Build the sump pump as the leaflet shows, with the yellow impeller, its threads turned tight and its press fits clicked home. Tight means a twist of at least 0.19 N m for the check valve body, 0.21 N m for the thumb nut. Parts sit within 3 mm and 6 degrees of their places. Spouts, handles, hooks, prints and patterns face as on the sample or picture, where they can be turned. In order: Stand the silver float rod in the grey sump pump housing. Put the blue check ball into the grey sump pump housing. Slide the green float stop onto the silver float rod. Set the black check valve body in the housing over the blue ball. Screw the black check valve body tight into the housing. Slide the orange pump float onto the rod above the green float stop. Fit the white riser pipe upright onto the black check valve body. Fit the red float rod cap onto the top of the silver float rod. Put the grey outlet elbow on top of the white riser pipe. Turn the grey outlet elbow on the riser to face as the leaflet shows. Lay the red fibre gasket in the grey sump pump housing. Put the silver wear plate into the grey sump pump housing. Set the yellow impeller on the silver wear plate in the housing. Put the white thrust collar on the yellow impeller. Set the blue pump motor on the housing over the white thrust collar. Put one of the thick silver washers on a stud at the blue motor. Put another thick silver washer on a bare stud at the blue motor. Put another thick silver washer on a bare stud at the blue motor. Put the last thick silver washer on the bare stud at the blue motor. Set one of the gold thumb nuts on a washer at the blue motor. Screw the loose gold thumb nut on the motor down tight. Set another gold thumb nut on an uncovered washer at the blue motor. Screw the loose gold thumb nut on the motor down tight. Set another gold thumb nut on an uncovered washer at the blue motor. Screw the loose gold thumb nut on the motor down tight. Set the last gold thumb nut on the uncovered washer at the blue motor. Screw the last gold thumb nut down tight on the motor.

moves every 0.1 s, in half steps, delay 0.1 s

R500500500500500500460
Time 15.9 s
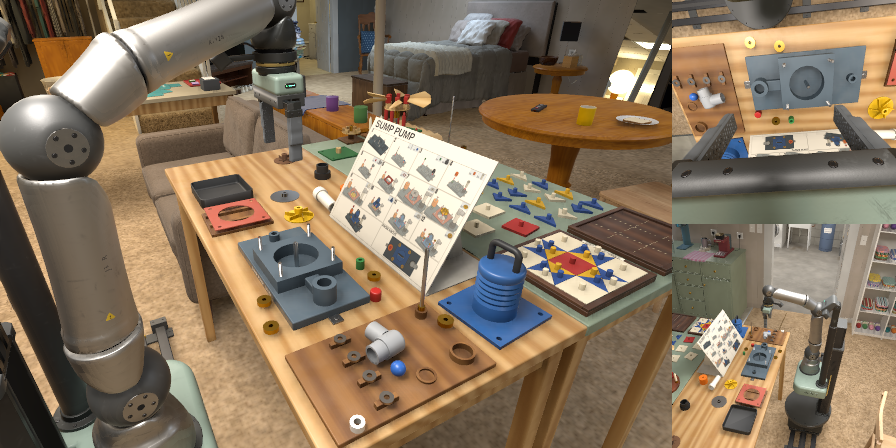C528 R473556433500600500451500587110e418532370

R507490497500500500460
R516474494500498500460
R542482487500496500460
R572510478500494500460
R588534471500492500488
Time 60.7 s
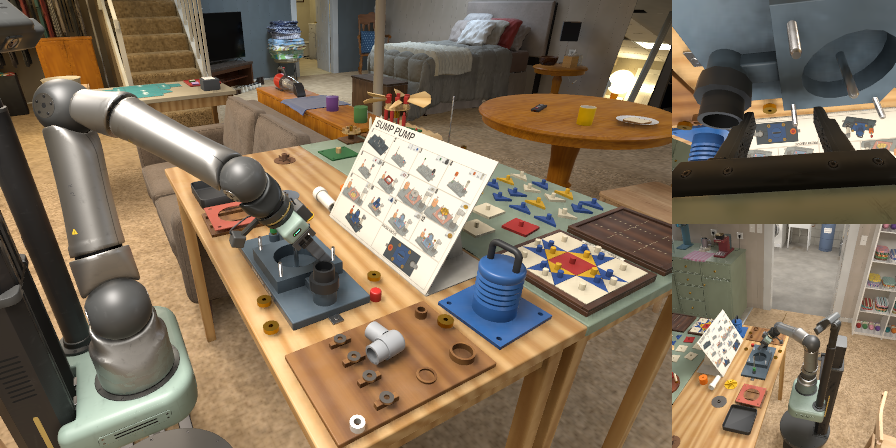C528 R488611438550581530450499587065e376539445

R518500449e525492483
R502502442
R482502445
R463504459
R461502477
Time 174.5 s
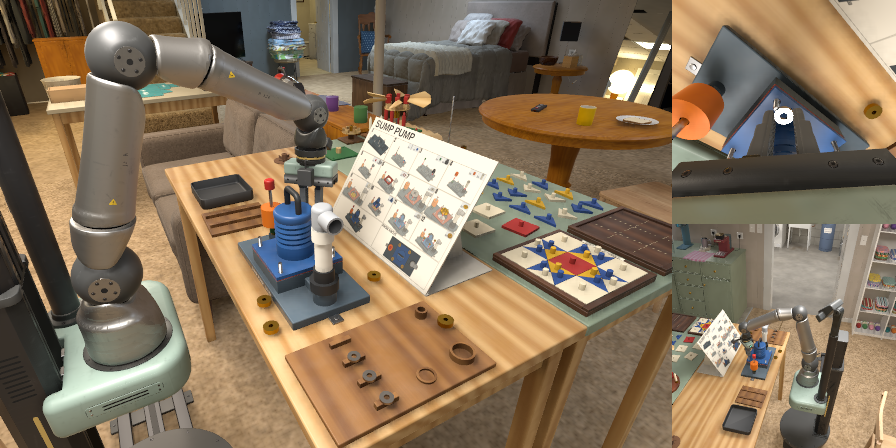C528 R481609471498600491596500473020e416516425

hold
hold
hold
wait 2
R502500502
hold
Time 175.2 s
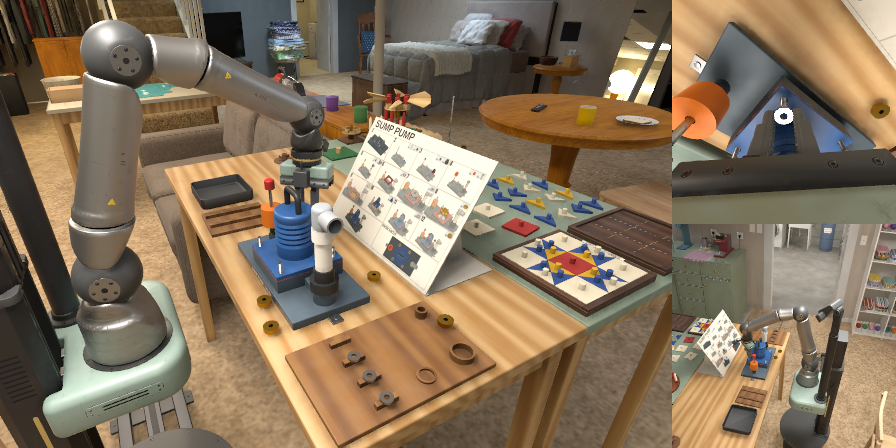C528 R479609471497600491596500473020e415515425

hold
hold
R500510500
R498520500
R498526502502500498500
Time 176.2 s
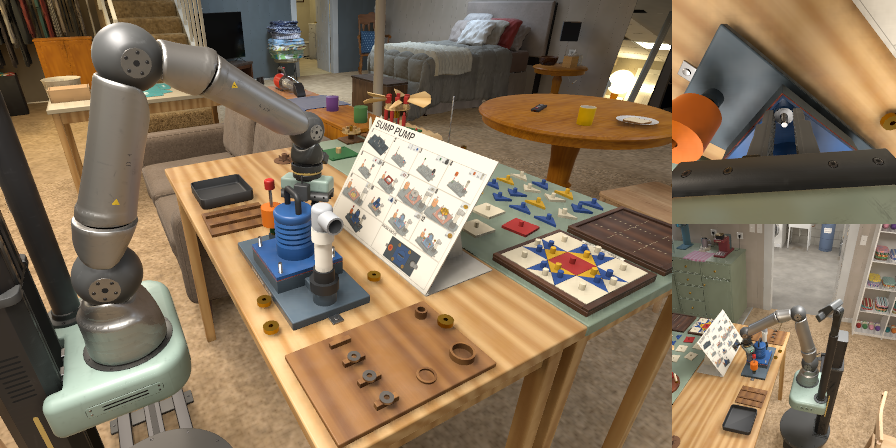C528 R479617471498600491596500473020e418516426

hold
hold
R500500500500500500511
hold
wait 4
R506474500500496500503
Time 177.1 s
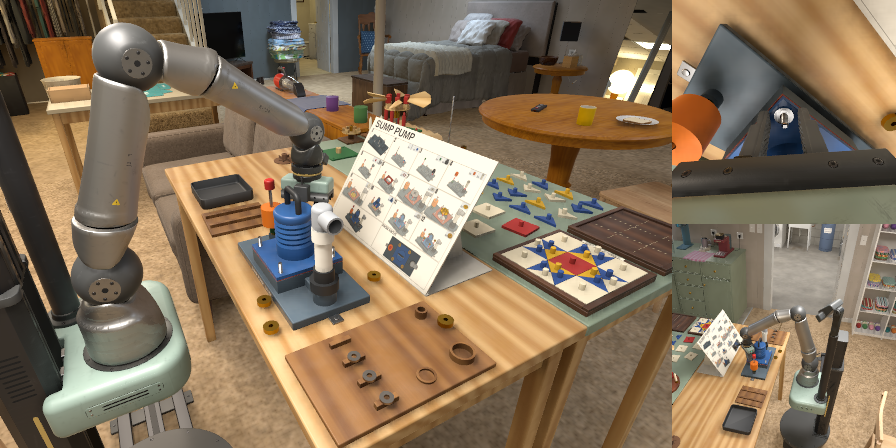C528 R479618471498600491596500473031e418516426

R514444498500490500500
R530424493502480500500
R552418488502472500500
R569424476502464500500
R579436462502460500500
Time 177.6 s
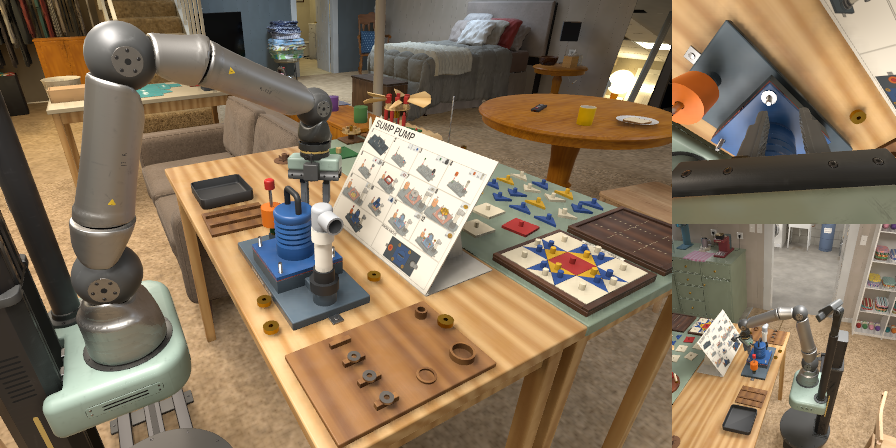C528 R486602470499600492599500487034e416516425

R582450448502458498500
R580464436500454498500e533508481
R574476424500452498500e531508475
R571488414500450498500
R559498408500448496500
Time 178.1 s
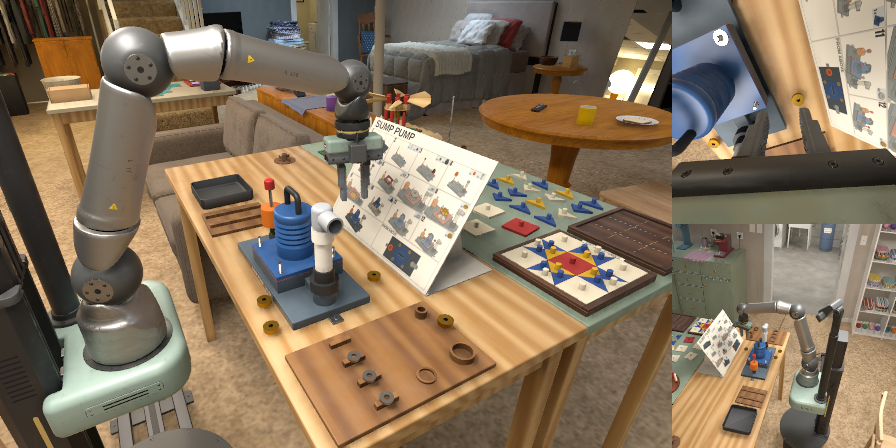C528 R508590455503600494596499529034e425518421

R549508403500448496500
R535516401498448498500
R527524399498448498500
R515530396498448496500
R505534396498450496500
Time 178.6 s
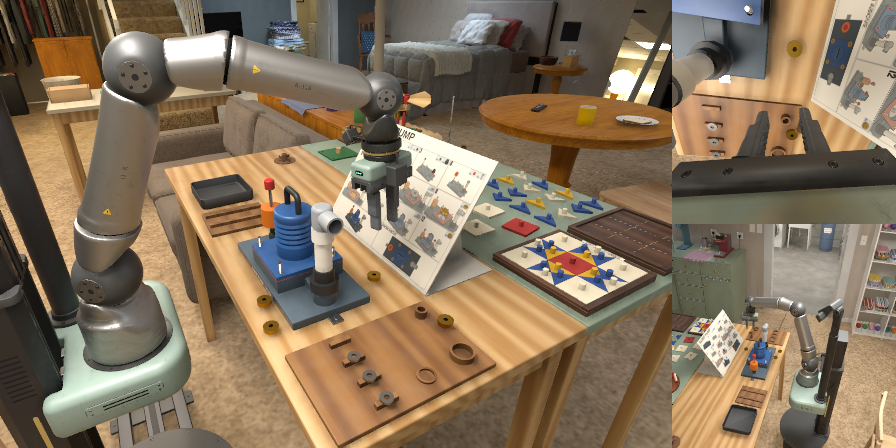C528 R520592428508600497570497571034e428519413

R493538400496450496500
R485544402496452496500
R473548405496454496500
R467552411496458496500
R456554421496460496500
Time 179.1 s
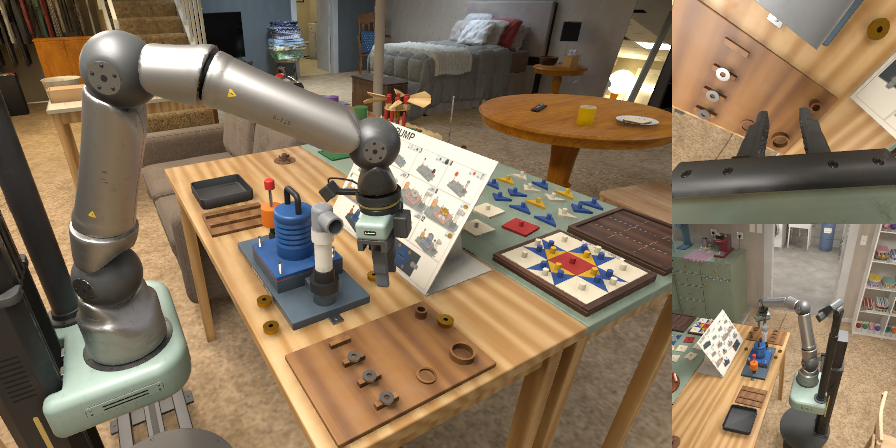C528 R517604400513599499531497595034e424518405

R450556428496464498500
R453554449496472498500
R465548469498480498500
R480528485498490500500
hold
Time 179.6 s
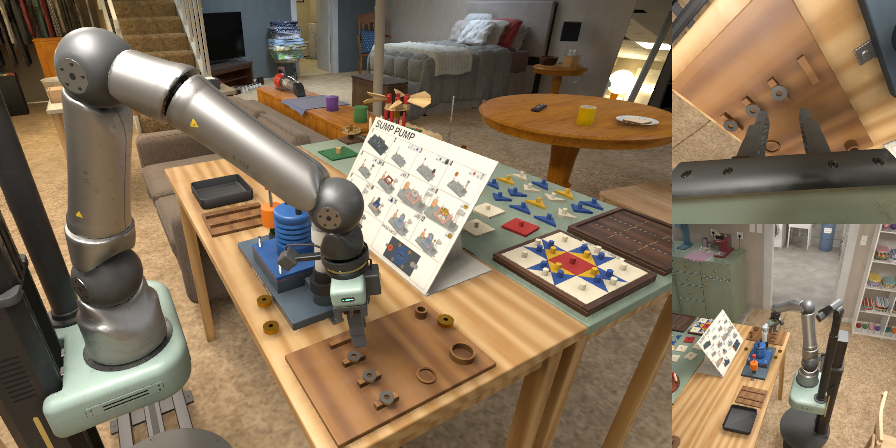C528 R506618384516599500502499600034e419517401

R500500500
R500500500
R500502500
R500516500
R502532500e512506484
R502538502
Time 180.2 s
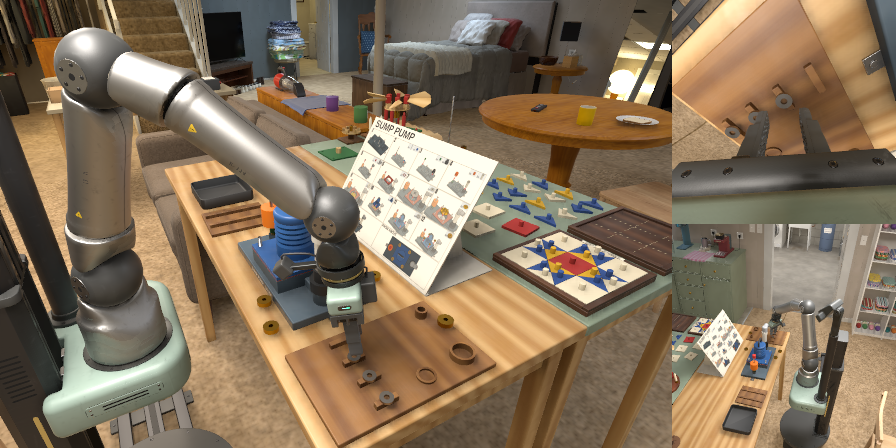C528 R505621383515599500501500600034e420517401

R502532500
R502518502
R500506500
hold
hold
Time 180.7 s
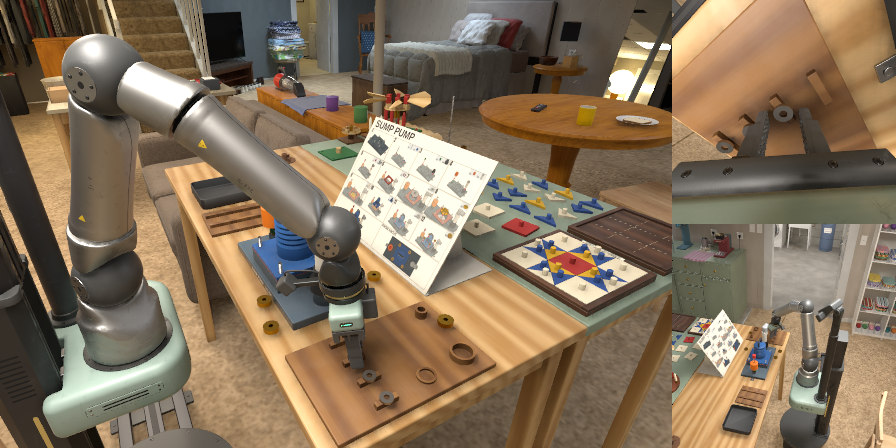C528 R505628383515599500501500600034e423518398

R500500500500500500483
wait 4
R500500500500500500496
hold
hold
hold
Re502500514
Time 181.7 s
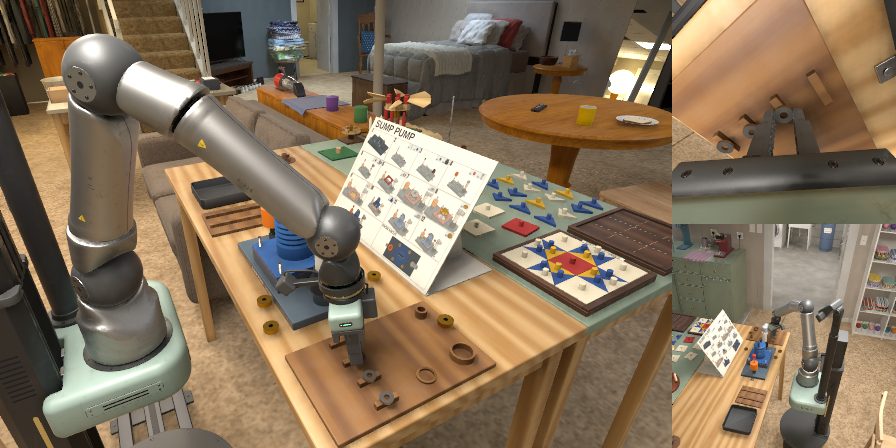C528 R505628383515599500501500600020e423518398

Re505498522
Re505498522
Re505498520
Re505500520
R500498500e503500520
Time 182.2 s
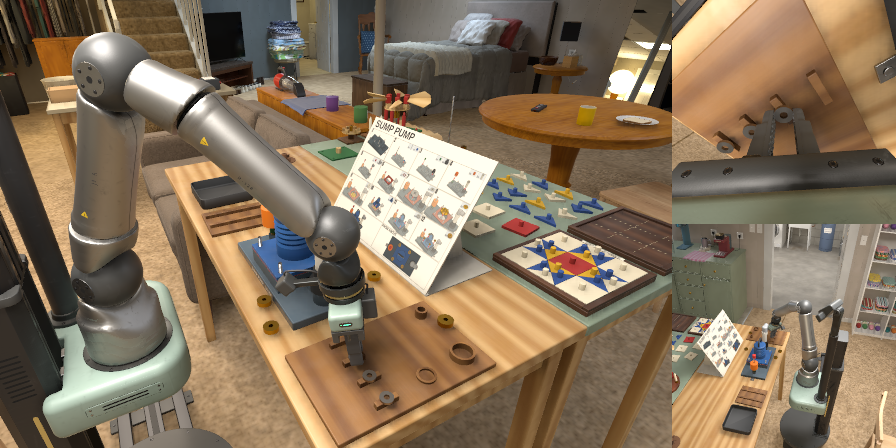C528 R505628383515599500501500600020e424518403

R492484500e487494518
R478466503
R453458517500504500500
R433458532500506500500
R423462548500506500500
